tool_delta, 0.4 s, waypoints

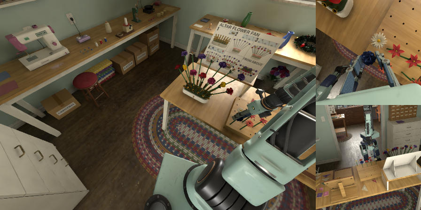R 508 635 347, -8 98 16, 98 5 18, 50. Base. Camera 787, 0 82 57, 100 0 0

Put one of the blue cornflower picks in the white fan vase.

R522493412498500500494 B500500500
